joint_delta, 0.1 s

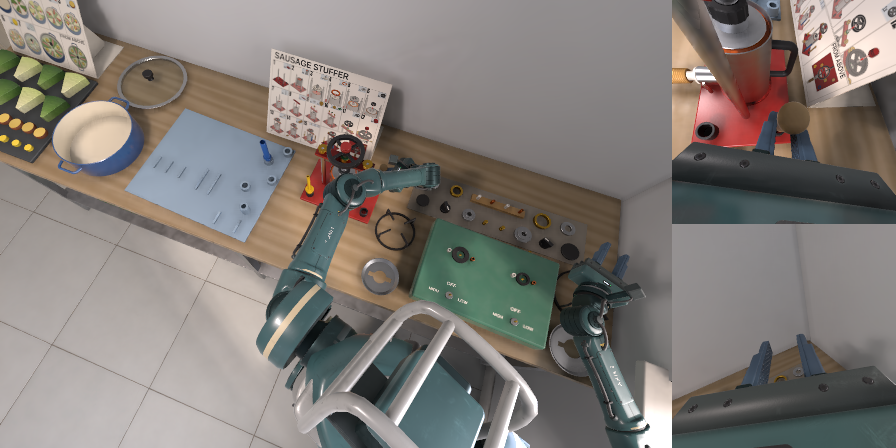R joints 72 60 -74 112 1 -55 82, 629 -282 331, 99 -6 -10, -6 -100 0, 35. L joints 87 19 -117 53 -111 94 -50, 590 332 97, -2 70 -72, 100 4 0, 19. Torso joints 451. Base. Camera 48 126 1081, 29 20 -93, 61 -79 2

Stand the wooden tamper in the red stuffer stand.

R500500500500500500500500 L474452465454468522518481
